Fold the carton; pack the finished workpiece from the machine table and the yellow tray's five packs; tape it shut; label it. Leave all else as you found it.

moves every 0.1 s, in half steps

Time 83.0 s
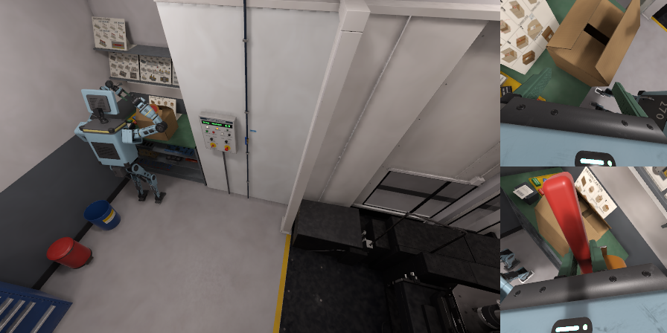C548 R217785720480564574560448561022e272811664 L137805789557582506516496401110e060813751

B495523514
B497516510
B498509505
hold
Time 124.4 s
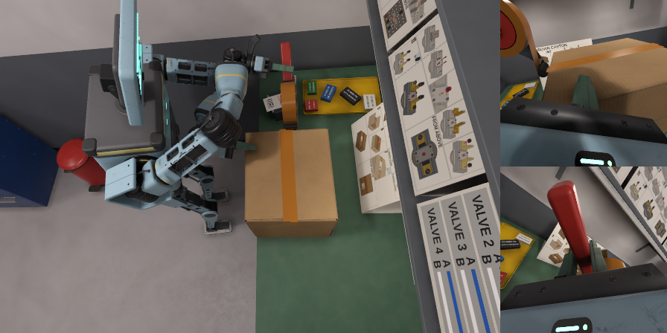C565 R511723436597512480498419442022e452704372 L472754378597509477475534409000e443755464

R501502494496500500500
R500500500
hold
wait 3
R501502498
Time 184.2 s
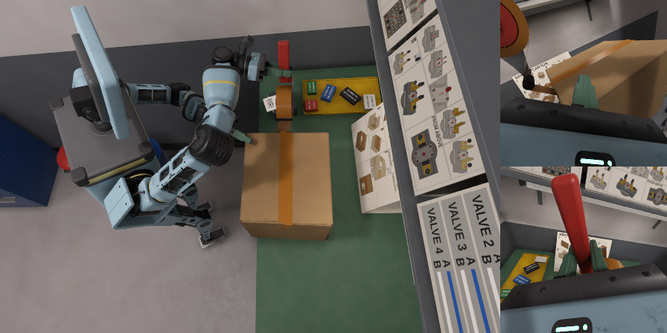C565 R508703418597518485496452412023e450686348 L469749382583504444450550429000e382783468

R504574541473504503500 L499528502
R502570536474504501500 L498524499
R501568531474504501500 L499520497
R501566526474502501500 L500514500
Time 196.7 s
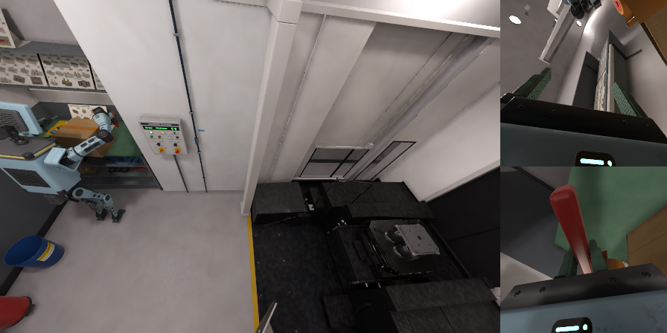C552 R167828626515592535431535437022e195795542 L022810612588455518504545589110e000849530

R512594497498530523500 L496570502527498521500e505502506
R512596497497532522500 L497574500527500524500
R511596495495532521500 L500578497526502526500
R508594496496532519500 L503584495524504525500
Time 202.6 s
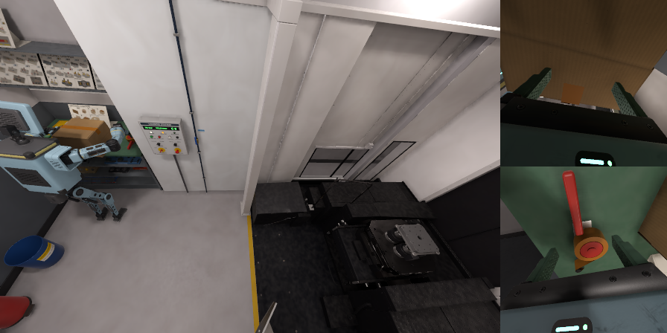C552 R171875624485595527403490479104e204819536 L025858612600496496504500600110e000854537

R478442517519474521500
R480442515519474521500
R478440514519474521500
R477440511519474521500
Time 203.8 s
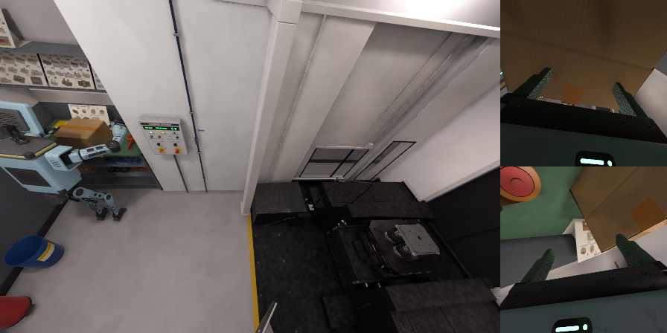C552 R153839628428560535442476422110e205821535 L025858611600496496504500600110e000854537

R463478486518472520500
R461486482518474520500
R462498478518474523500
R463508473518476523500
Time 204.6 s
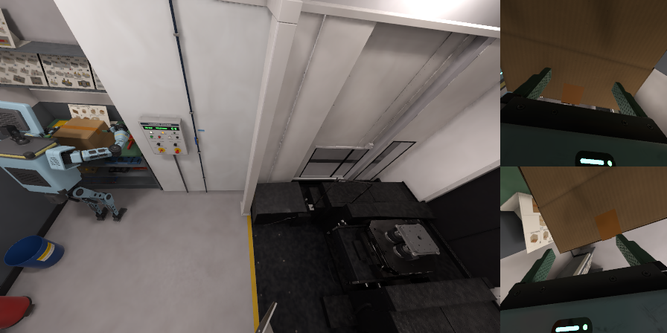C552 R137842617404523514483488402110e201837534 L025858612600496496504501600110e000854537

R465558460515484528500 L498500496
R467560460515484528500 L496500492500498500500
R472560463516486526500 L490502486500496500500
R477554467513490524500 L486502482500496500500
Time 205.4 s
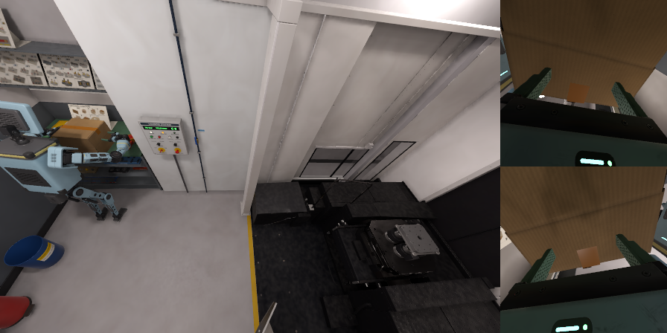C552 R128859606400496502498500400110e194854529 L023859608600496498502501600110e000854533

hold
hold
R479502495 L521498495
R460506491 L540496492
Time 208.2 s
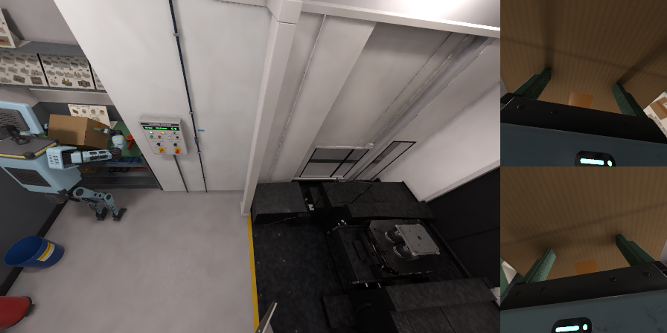C552 R118844611401495511499415447110e198844533 L031841611599492509502584554110e000843533

R483514510463498503500 L508520506462492502500
R483512510463500503500 L508520506462492502500
R484512508463500503500 L508520506462492502500
R484512508464500502500 L508520506463492503500
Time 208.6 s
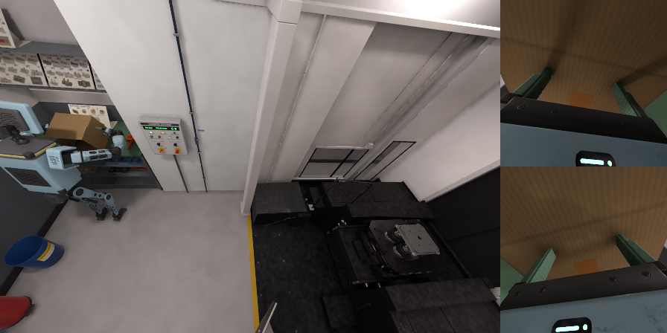C552 R117848613401497513500404473110e197843534 L031845612599494515501596528110e000842532

R483512510464500502500 L508520506464494502500
R483510510464498502500 L508518506462494502500
R483510510464498502500e493488517 L508518506462494502500
R483510510464500502500e493486517 L508518503462496502500
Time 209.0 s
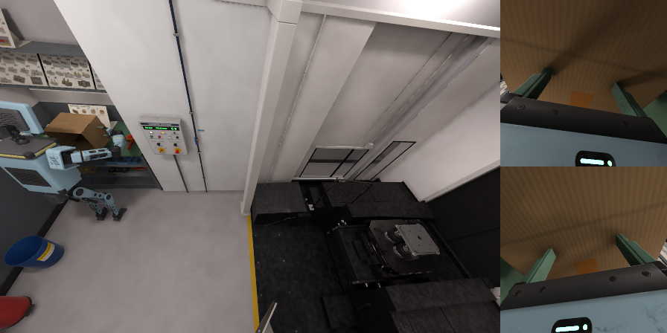C552 R116852616401501513499400500110e197841537 L030848614598498520502600500110e000840532

R483510510463500500500 L508516503462496502500
R481506509463498500500 L508512503462496502500
R483508507463498500500 L508516503463496500500
R484508508466500500500 L508514503463496500500
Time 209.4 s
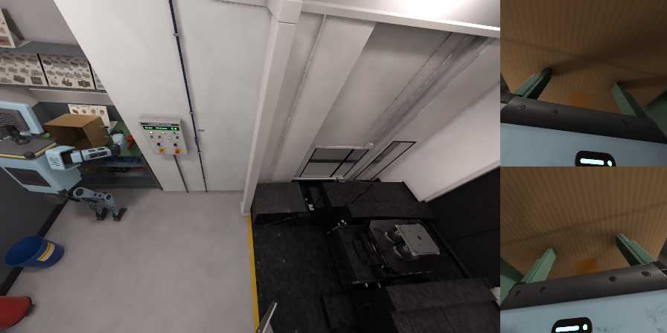C552 R116855618401506512498404528110e195838540 L029852615597504523503596472110e000838532

R484508508464500499500 L509512501463498500500
R484508508464500499500 L509512501463498500500
R483508507464500499500 L509514501463498500500
R483508507464500499500 L509512501461498499500
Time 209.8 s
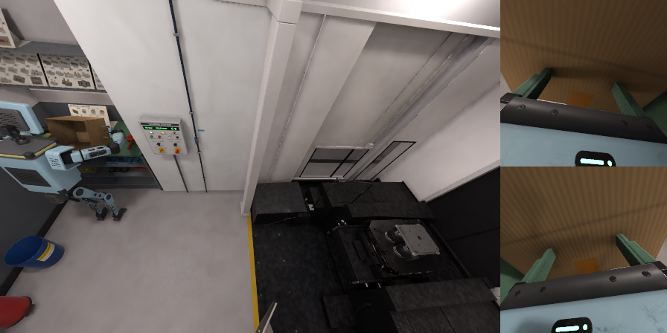C552 R115858620401511511496415553110e193836543 L029854616597510523504585447110e000835533

R484508506464500499500 L509514501461498499500
R484510506464500499500 L510514500461498499500
R485512507462500498500 L510516500461498499500
R485514504462500498500 L510518500462498498500
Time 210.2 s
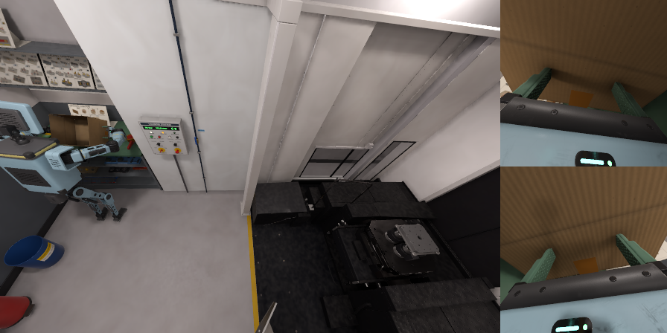C552 R114861622402517507494434575110e191833546 L028858616596516522506566425110e000833534

R485518504464500499500 L510522500462498498500
R485524504464500499500 L511528498462498498500
R486528502462500498500 L511530498462498498500e510494520
R486536502462500498500 L511536498462500498500
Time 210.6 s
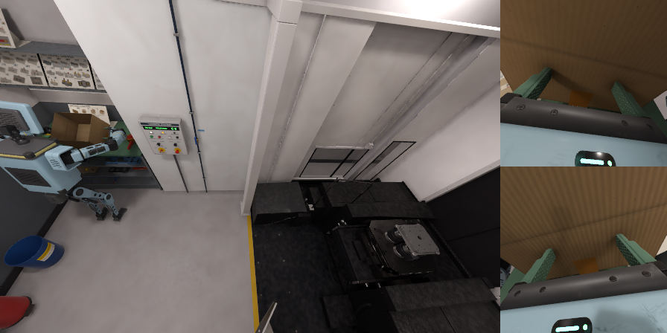C552 R114866622402522501492457590110e186833550 L028864616596521518508543410110e000832537

R484540501463502496500 L511540498462500498500
R486542500463502496500 L512544497462500498500
R486542500463500496500 L512544497464500499500
R486544500467502498500 L512546497467500498500
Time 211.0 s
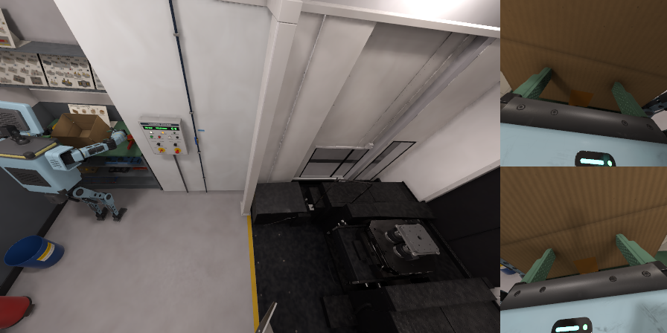C552 R114876622403525495491484598110e178835554 L028873616596525513509516402110e000833540

R487546498472502497500 L512544497471500499500
R488542499480502498500 L512540497480500498500
R487534501488502499500 L512534497487500498500
R487520501494502501500 L513520499
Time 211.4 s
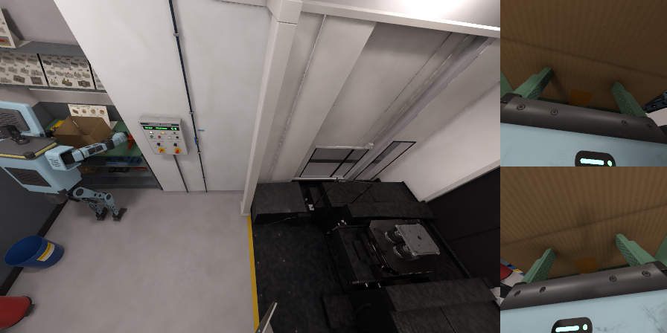C552 R114884622404526491491499600110e170839556 L028881615596526509509501400110e000837543

R487510501 L513506499
hold
hold
R496508502 L504502498
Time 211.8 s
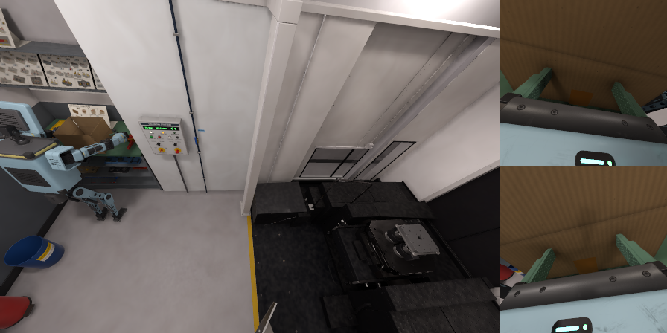C552 R114885622404525491491500600110e169840556 L028883615596526508509499400110e000837543

R506508502 L494502498
R515506503 L485502497
R523494506501502498460 L478494499500500503460
R521470505503502490460 L481474499500498510460
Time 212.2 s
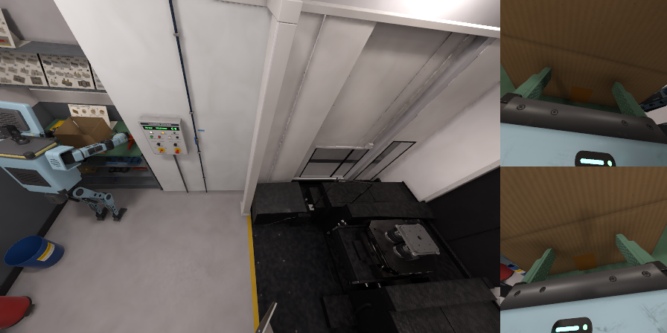C552 R116885622404526491491500600110e169840557 L025883615596526508509499400105e000837542

R515448503504502481460 L484452501500496517460
R516434499505504476460e572420485 L486438500501496523460
R516428499504504471460e562412485 L484430498499496529460
R517414500504504466460e552404486 L483420500498496533460
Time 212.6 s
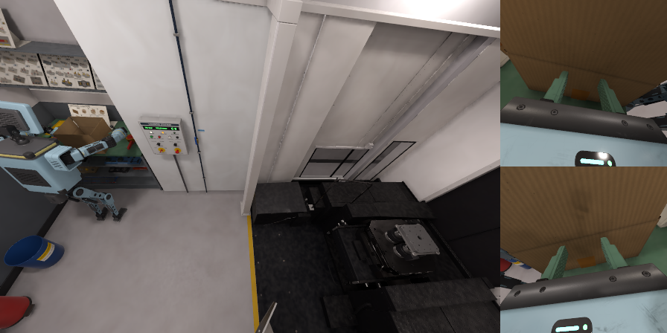C552 R120872623409542495494499600053e183825554 L022870615590542511511501401047e000825539

R514412500506504465460e536402487 L486418500499496536460
R512416501506504465461 L490420500500496534467
R506424499506504465500 L494426501500496534500
R502428501506504465500 L499428502499496536500
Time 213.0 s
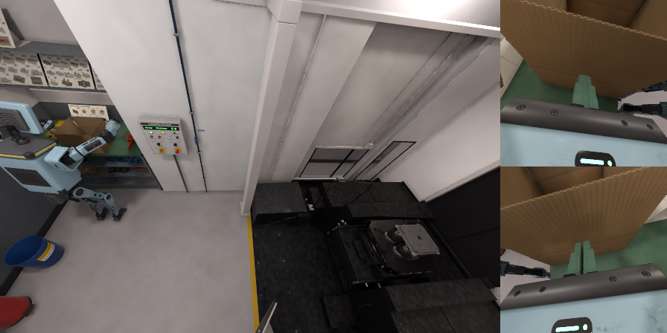C552 R122854623423564500496496600000e188805551 L019854614576564513514504401000e000811538

R499432502506504465500 L503430502500496537500
R496436499507504466500 L503434502500496534500
R494438498508504464500 L506438502500498534500e524442522
R490440497508502464500 L512442501502498536500
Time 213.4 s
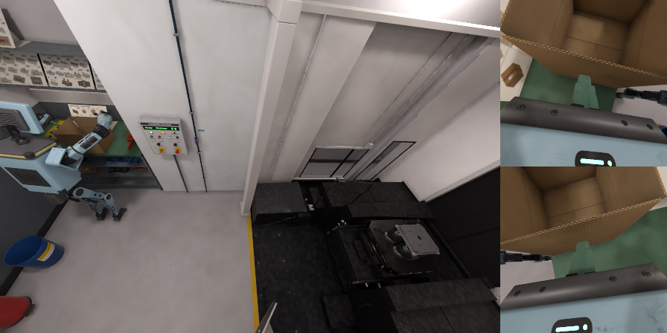C552 R121840623443582506498491600000e185788550 L020839615555582515515509401000e000799541

R482454497508502464500 L519452501502498536500
R474466499508504464500 L528464503502496536500
R465478497510504465500 L535476506503496537500
R458488497510502465500 L541488505506498536500
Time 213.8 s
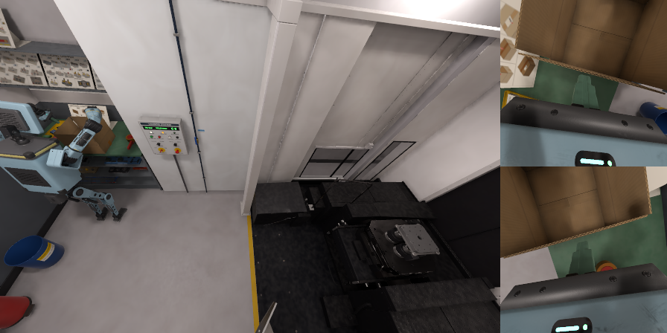C552 R116832623467593513497485599000e175774550 L025831615531593518514515402000e000788548

R454500496510502465500 L549498503504498535500
R451506497510502468500 L551506504503498534500
R470506498507502480500 L532506503502500521500
R488502499 L512502501
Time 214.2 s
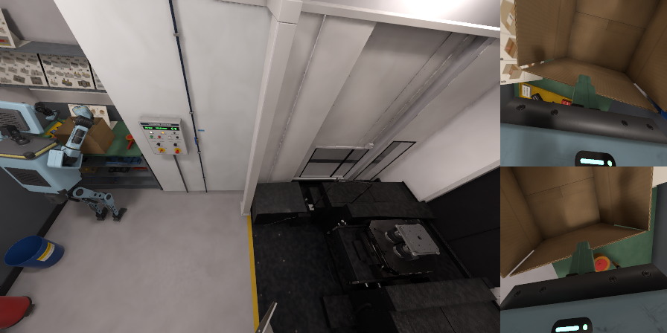C552 R107832622487597520494479598000e162767551 L034832616509597521511520403000e000781556

hold
hold
R509532501500500493500e488502506 L493532500500500507500
R518562503500500486500e488514513 L484562498500500514500
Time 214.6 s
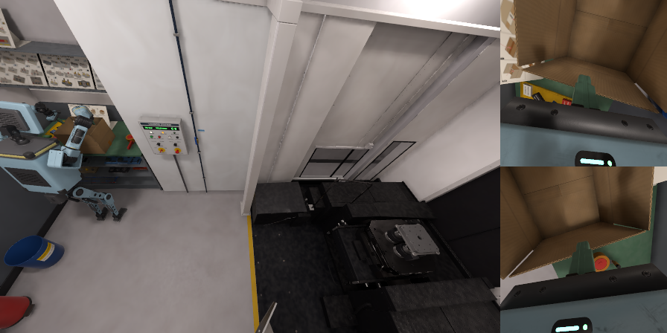C552 R107833622488597520494479598000e161767552 L034832616508597521511521403000e000781556

R531564505500500486500e510528514 L468564497498500513500
R545546505501500491500 L454546496499500509500
R559532503502500494500 L443534494
R566528503e550528496 L434532492499500504500e461514475
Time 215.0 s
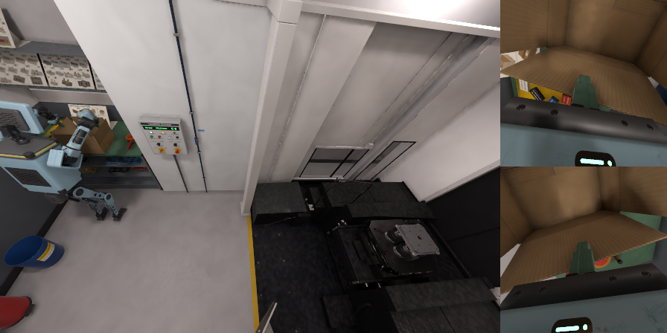C552 R115845623497598521492479597000e165771553 L026844615500598521509521403000e000785555

R570532506e554536497 L430536492e458516473
R569542507 L432540496e457522471
R560552506499500502500 L442552495500500497500e458530473
R548558505498500506500e546550498 L452560495500500493500
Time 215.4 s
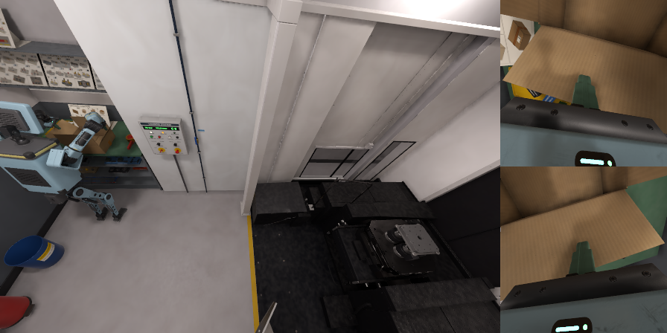C552 R130853624497598521492479597000e175778552 L012853614500598521509521403000e000790549

R534568504497500515500e547564499 L465570497500500486500
R519580504497500522500 L481578499501500478500
R503578502497500528500 L497578500503500472500
R488580499497500532500 L510580500503500468500
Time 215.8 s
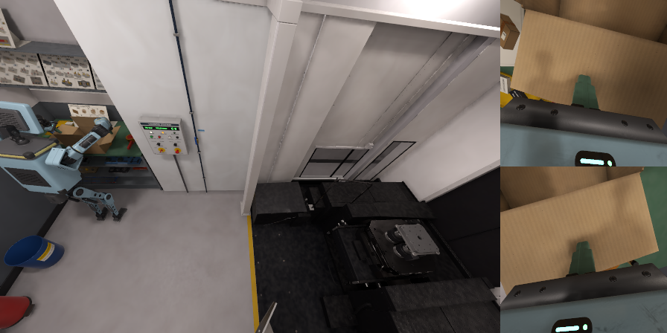C552 R135868624483597519495480598000e184791552 L007867613514597522512521403000e000799544

R477576498497500535500 L522576501503500465500
R467570498498500538500 L532570503501500464500
R457564499497500539500 L542564503502500462500
R455550497497500535500 L542548503504500463500
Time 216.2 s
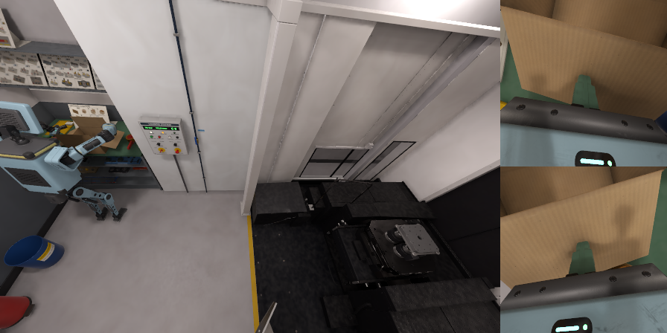C552 R129883624459589517500482598000e188807552 L012882614538590523517518403000e000809542

R484496498500500517500 L513496502502500484500
R514440500502498497500 L481440499499500504500
R528406503502498487500 L470408498500500514500e490454483
R527408500500500486500 L471408496500500514500
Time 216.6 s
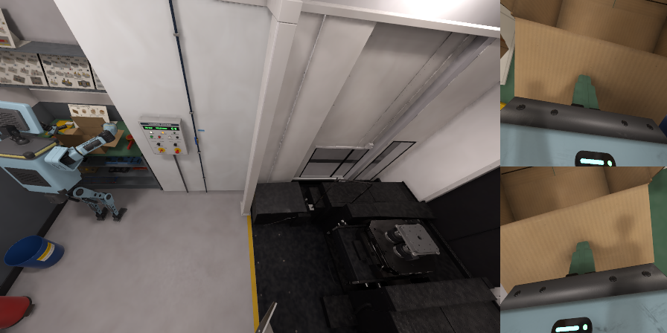C552 R131874624456588517500481598000e190804550 L011874614540589524517518403000e000807539

R526408501500500486500 L476406500498500513500
R520410502499500487500 L482410502498500513500
R510442500500500493500 L490442500
R502480501
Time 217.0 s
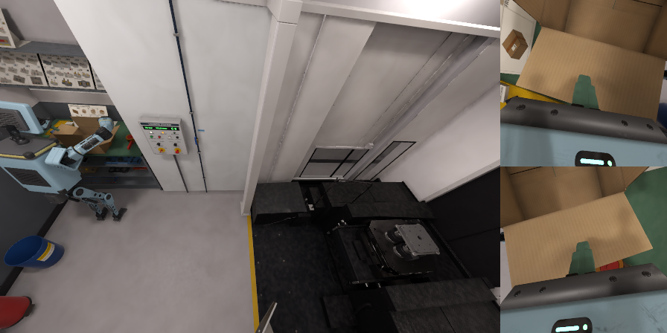C552 R135857624464592518499480598000e191794547 L007856613532592523516519403000e000800537

L499500502
hold
hold
hold
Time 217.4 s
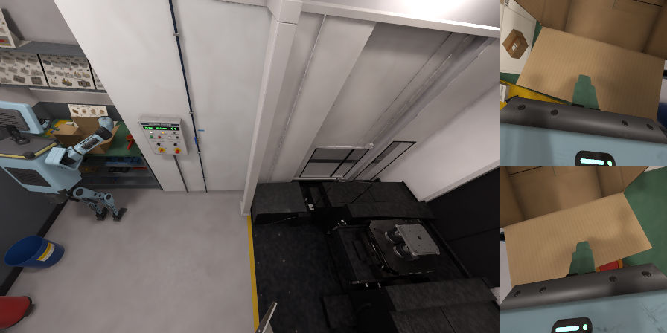C552 R135857624464592518499480598000e191794548 L007856614532592523516519403000e000800537

R498470489496502499540 L530470507497506500540
R495440479491502499540 L557440513492512501540
R495424477490502500540 L570424516490516500540e550456550
R495430477488504499540 L568428514488516499540
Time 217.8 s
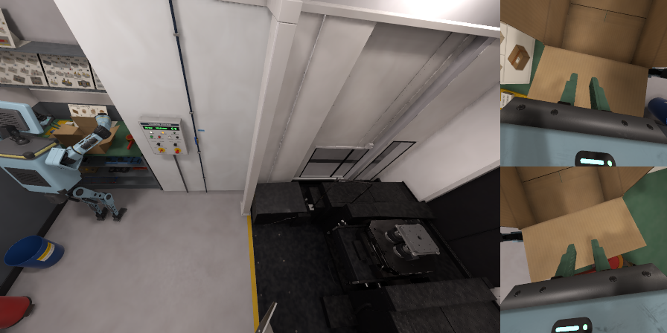C552 R134848621465593515500484599029e190789546 L014848615533593518510516402023e000795545

R492428477490504500540e491460491 L568428514490514500540
R492428477490502500540 L567428513490514500540
R495428477490502500540 L567428513490514500540
R493432478490504500531 L564432514491514499537
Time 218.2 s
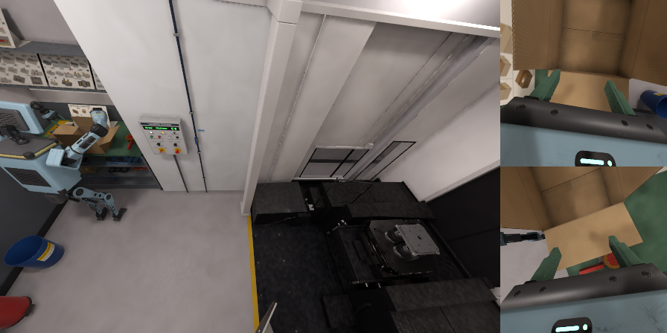C552 R133830616465593508503493600093e189781544 L031830618534594505497507400088e000787555

R495460487 L540458509496510499500
R498486496
hold
hold
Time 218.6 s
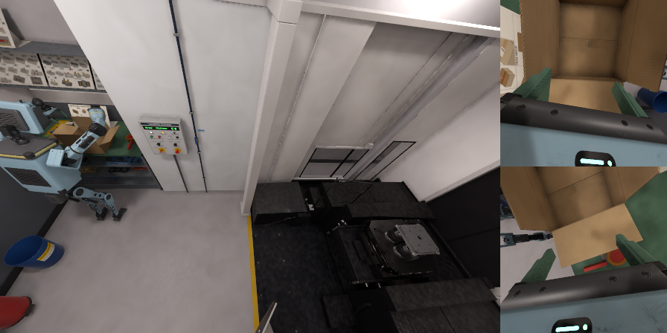C552 R132825614465594506504495600110e188778543 L036825620535594502493505400110e000785558

hold
hold
R502502501
L500502500
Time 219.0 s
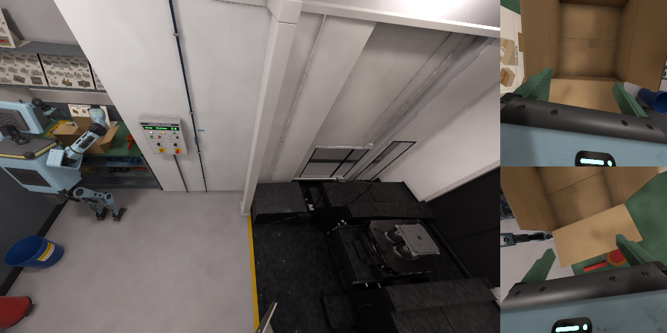C552 R132825614465594506504495600110e188778543 L036824620535594502493505400110e000785558

hold
hold
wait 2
B499497497
B497494494
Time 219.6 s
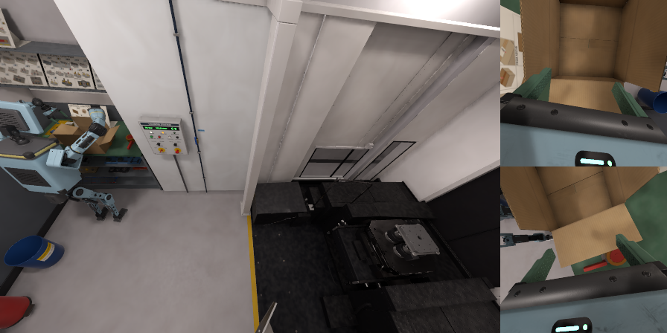C552 R133825614466594506504495600110e189778543 L036825620535594502493505400110e000785558

L503500500 B495491491
B493487489
B492484486
B491482483
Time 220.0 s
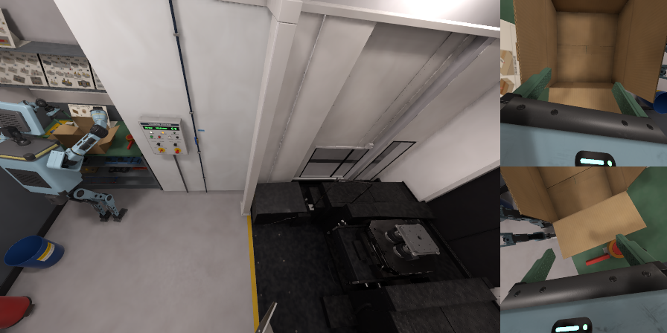C552 R142825609466594507507495600110e195778536 L046825618535594501489505401110e000785558

B490479480
B488477478
B486474475
B485472473
